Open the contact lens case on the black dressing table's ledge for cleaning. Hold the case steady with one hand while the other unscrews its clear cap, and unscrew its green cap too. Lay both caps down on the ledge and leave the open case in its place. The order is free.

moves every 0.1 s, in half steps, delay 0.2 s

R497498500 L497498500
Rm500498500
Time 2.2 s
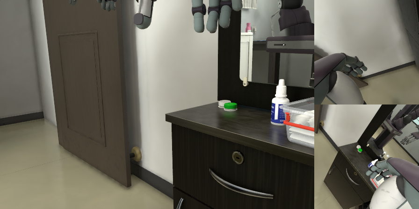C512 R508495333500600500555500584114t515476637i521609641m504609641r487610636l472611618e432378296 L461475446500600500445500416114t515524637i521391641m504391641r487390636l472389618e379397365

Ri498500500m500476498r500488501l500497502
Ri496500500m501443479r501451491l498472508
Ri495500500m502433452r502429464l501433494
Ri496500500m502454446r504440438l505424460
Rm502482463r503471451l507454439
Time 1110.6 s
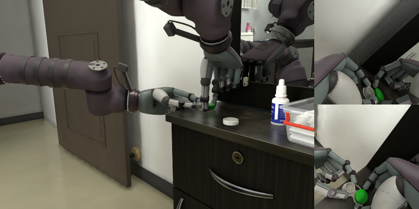C512 R532538418490599509557499582018t515517639i515566640m507535579r491532570l478532562e459467328 L524539425579512440439500421010t515477639i515439641m507465576r491468568l478467560e375513426

R499498499500544500500 Lt500494499i501506498m500500496r500499496l500499497
R499496499499544499500 Lt500496499i501505498
R497496500500538497500 Li500504499m500500498r500499498
R497496500500532497500 Lt500497500i500503499m500499500
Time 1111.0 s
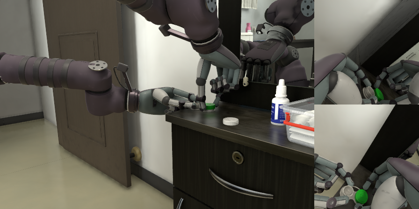C512 R532538418492599511578499563018t515517639i515566640m507535579r491532570l478532562e451461332 L524539425579512440439500421009t515476639i515440641m507465573r491467564l478467557e375513426

R497496500501522499500e488494511 Lt500497500m500500501r500500501l500501501
Li500502499m500500502
R499498499500504500500 Lt500498500r500501502
Lm500500502r500501502l500500501
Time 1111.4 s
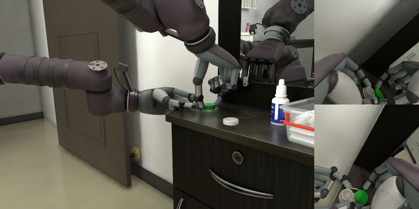C512 R532537418495599513586498551018t515517639i515566640m507535579r491532570l478532562e447459334 L524539425579512440439500421009t515477640i515440641m507465573r491466564l478467558e375513426

Ll500500502
Lm500500502
Rt500505500i500495500 Li500502500r500500501
R496498499
Ri500495500 Lm500500501r500500501
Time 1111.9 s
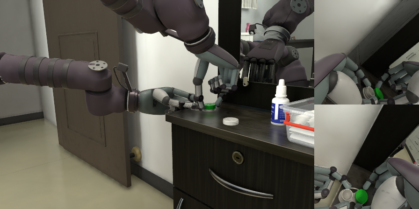C512 R532538418495599513586498550018t515517639i515566640m507535579r491532570l478532562e448459334 L524539425579512440439500421010t515477640i515440640m507465576r491467566l478468560e375513426

R496498499t500501500i501499500
Rt500504499i501495498m500500499r500500499l500500499 Lr500500501
Rt500509499i501491497m500500496r500500496l500500497
R497498500500496500500t500510498i501490496 Ll500500501
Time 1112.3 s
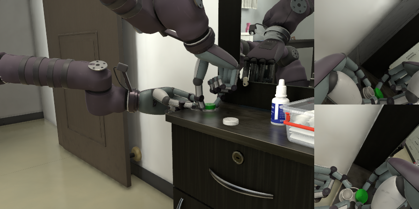C512 R531538418495599513586498551014t515520640i515563641m507535579r491532570l478532562e447459334 L524539425579512440439500421010t515477640i514439641m507465577r491467567l478467560e375513426

R497498500500488500500t501510498i501489497m500500496r500500496l500500497
R497498500500476500500t501510498i501488497m500500496r500501496l500501497
R499498501500464500500m500500496l500501497
R499498501500456500500t500510498m500500496r500501497l500501497
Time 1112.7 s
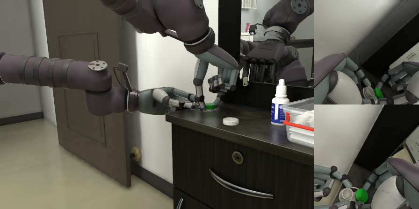C512 R531538418494599512585498553011t515522639i515562640m507535575r491532565l478532559e449460333 L523539425579512440439500421010t515477640i514440641m507465577r491467568l478467561e375513426

R499498501500454500500i502487496m500500496r500501497l500501497
R500498500500452500500m500500496r500501497l500501497
R500498500500452500500m500501497r500501497
R500496500500452500500m500501498r500501498l499501498
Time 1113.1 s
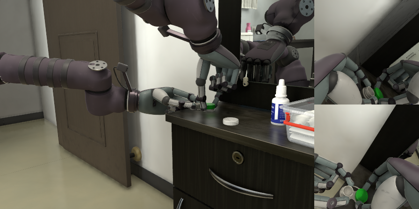C512 R531538418492599510570499571011t516522639i515562641m507535569r491534561l478533555e455464329 L523539425579512440439500421010t515477640i514440641m507465577r491467568l478467561e375513426

R500496500500452500500t500509498i501489496m500502498r500502498
R499496501500452500500t500508499i501491497l499501499
R499498501501452501500t499504499i500494498r500501500l500501500
R499496501501452501500m500500502r500499501l500500501
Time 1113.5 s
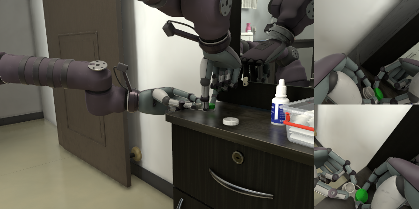C512 R531538418490599508552499586012t516522639i515562641m507536567r491535558l477534552e460468328 L523539425579512440439500421010t515477640i515440641m507465577r491467568l478467561e375513426

R500496500501452501500r500499502l500500502
R499498499500456500500m500500503r500499502
R499498499500462500500
R499498499500472500500
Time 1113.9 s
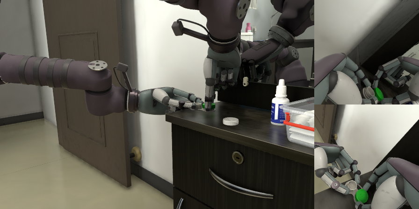C512 R532538419487599505524499597013t516521639i514562640m507537568r491535559l477535554e467478330 L523539425579512440439500421010t515477640i515440641m507465577r491467568l478467561e375513426

hold
R499498499500492500500
hold
hold
